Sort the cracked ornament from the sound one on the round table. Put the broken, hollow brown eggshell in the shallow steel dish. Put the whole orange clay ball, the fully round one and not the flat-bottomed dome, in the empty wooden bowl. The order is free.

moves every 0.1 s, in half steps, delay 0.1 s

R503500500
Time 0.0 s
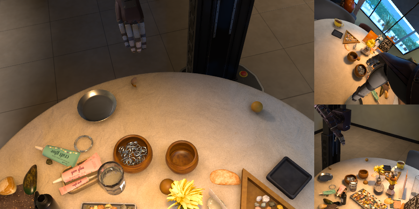C555 R482647407500600500525500403081t513490603i518589604m503590605r489590602l476588586e477574489

Rm500499500
Ri498500500m500484499r500491501l500498501
Ri496500500m500463488r500464495l502480506
Ri496500500m501453468r502446473l505455497
Ri497500500m502464463r502457456l506448473
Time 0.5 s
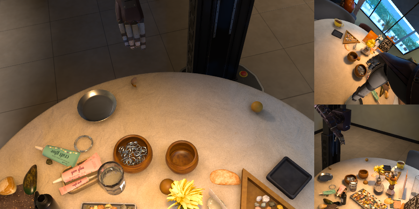C555 R482647407500600500525500403069t513490603i514589604m504552593r489553596l478566591e477574489

Rm501484473r502480463l503468461
Rl502489470
Rm500499495l500500486
Rt500501500i500499500m500500496r500500495l501500495
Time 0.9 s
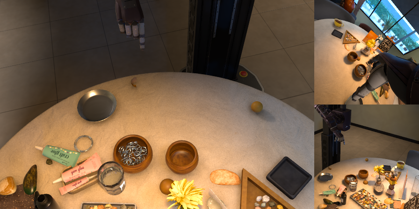C555 R482647407500600500525500403061t513489603i513589604m505537566r491533560l482532554e477574489

R499514504500506500500t500512501i500489501
R495538512500518500500t500514501i500486501
R493560518500528500500t500514501i500485501
R490570521500534500500t500512500i500487500
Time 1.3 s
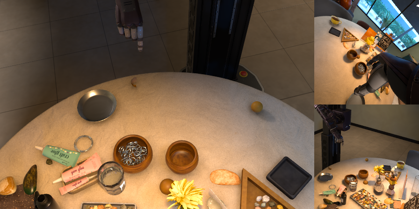C555 R481652409500600500517500401043t513501604i513577605m505537563r491533556l482532550e478573488

R487570521500536500500t500513500i500487500
R487568521500536500500t500513500i500488500e518490436
R489566519500538503500t500511500i500488500e506504439
R490564521500538503500t500508500i500495500
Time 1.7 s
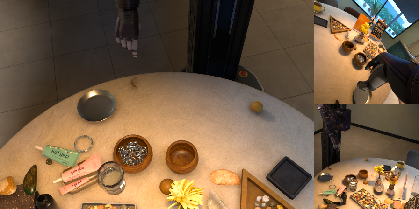C555 R478669414501600500487500401018t513517605i513560605m505536562r491533555l482532550e482569474

R487562521502538501500t500502500i500495500e482530457
R489562519500536500500t500503500e471540467
R489562519500538500500t500503499i500496499e468546470
R491562519500538500500t501512497i501489497m501500498r500501498l500501498
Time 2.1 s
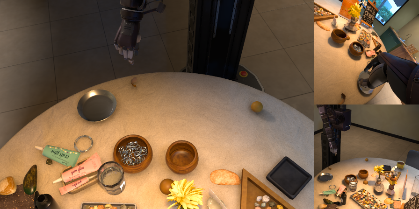C555 R474682418500600500461500408011t513522605i513555605m505536562r491533555l482532550e477577466

R491560519500536500500t500504499i500496499m501500500r500501500l500501500
R491562519500536500500t501507498i501493498m500500498r500500499l500500499
R489564519500538503500t499496502i499506502m500500501r500500501l500500501
R489566519500538503500
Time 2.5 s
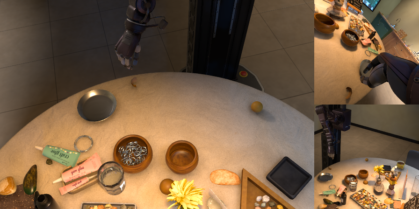C555 R472693421501600500441500419001t514529603i514548603m505537561r492534555l482533549e472586462

R490568521500536500500e469576484
R489570522500536500500t500498500
R489566519500532500500
R492560515500526500500
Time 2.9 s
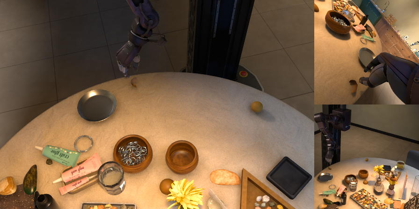C555 R469710426500600500420500440009t513524604i513554606m506537562r492534555l482533550e464606459

R498542509500516500500
R502524504499508502500
R503510500
hold
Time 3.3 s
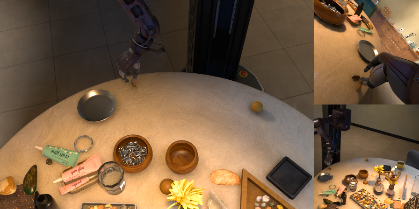C555 R469716427500600500415500447009t513524604i513554606m506537562r492534555l482533550e462613460

hold
R500498500
hold
R502502501
R503518500
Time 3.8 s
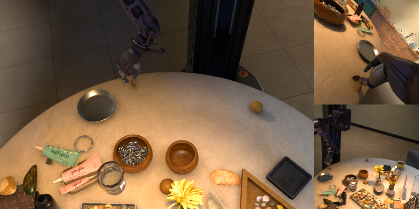C555 R468716427500600500415500447009t513524604i513554606m506537562r492534555l482533550e462614460

R501532498501500498500
R500534500
R502528501
R502516501
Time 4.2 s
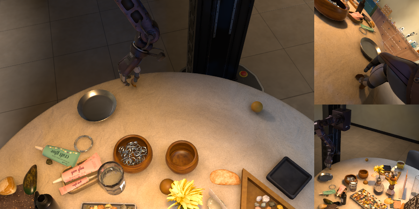C555 R468721427501600500415501447009t513524604i513554606m506537562r492534555l482533550e461620461

R503508500
hold
hold
R500500500
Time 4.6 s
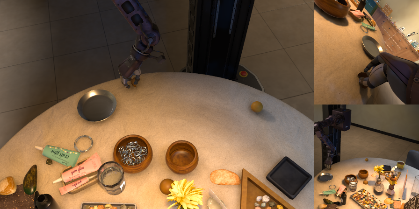C555 R469724427500600500415501447009t513524604i513554606m506537562r492534555l482533550e461623461

hold
Rt500505500i500494500
hold
Rt500505500i501493500
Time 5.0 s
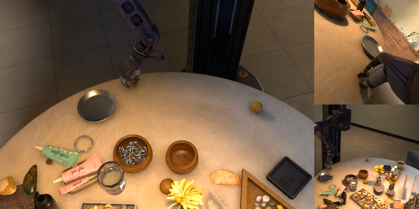C555 R468724427501600500415501447008t513525604i513553606m506537562r492534555l482533550e461623461

Rt500504500i501493500
Rt500504500i501494499
Rt500504500i501495499
Rt500501499
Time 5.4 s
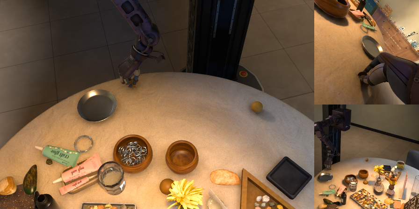C555 R468724427501600500415501447000t513530605i514546606m506537562r492534555l482533550e461623461

Rt500504498i501494498m500500498r500500499l500500499
R501492498m500500497r500500497l500500498
R498470496t501505498
R486450488t501505499m500500497l501500498
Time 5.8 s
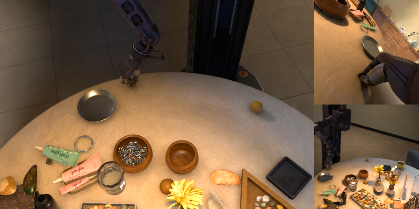C555 R468724427501600500415501447000t513530604i514544605m506537561r492534554l482533549e461622461

R461452466r500501498l501500498
R434468445
R419482432e508482488
R416488432500502503500
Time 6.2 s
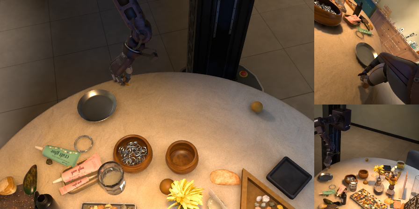C555 R461715421501600500415501447000t513530604i514544605m506537558r492535552l482533547e463612459

R419492432
R425496437
R441504452
R460512467
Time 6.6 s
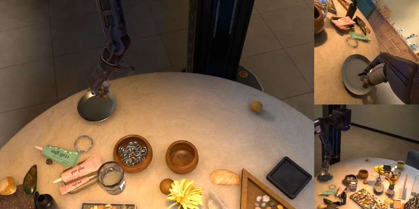C555 R443714407500600501415500447000t513530604i514544605m506537558r492535551l482533546e463614458

R481514486
R495510496
hold
R502500501
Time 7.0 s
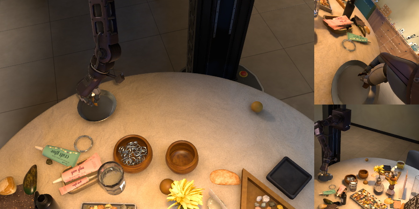C555 R438716402500600501415500447000t513530604i514544605m506537558r492535551l482533546e462621459

hold
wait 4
R504498501
hold
Rt502505499i500496499
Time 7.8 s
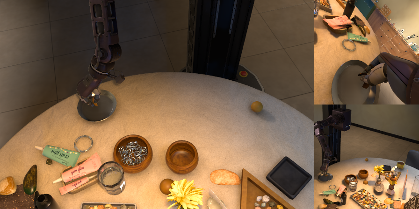C555 R438716402499600500415500447000t513530604i514544605m506537558r492535551l482533546e462621459

hold
hold
R502502501
R502518501498502499500
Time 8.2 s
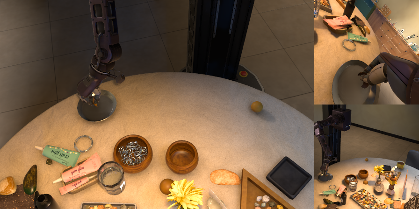C555 R438716402499600500415500447000t513530605i514544606m506537558r492535551l482533546e462621459

R502534501
R502532501
R502520501i501496499
Rt500501500i500499500
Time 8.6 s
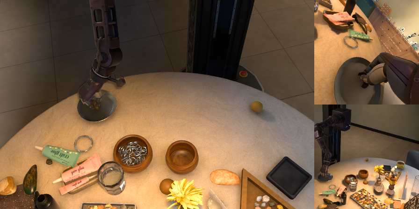C555 R438722402500600500414500448000t514530605i514544606m506537558r492535551l482533546e461628461

Rt500499500i500501500
R502498501t500497500i499503500
Rt500495500i499507501
Rt500494500i499512500m500500502r500500502l500500501
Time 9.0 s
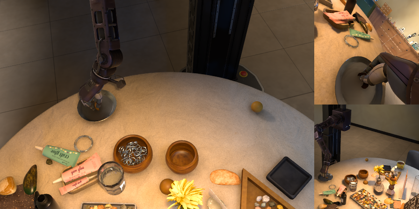C555 R438723402500600500414500448000t513528605i514544606m506537558r492535551l482533546e461630462

Rt500497500m500500503r500499502
Rt500501500i500504499m500500504r500499503l500500501
Ri500500499m500500502l500500501
Rm500500502r500500502l500500501
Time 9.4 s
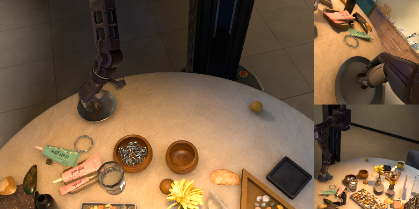C555 R438723402500600500414500448009t513524605i513554606m506537561r492534553l482533547e461630462

Rl500500501
Ri500499500l500500501
Rl500500501
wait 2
R507470501l500500501
R518444500t499495500i499506500
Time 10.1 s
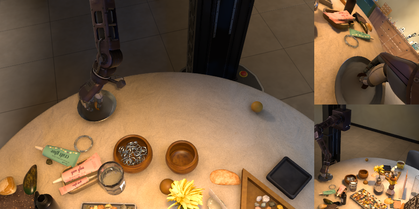C555 R438723402500600500414500448006t513526605i513552605m506537563r492534555l482533549e461630462

R552440498500496500500t499484500i499517500e515420471
R588460497500492500500e512448484
R608478498500488500500i500511500e505480494
R612492497501486498500e497512503
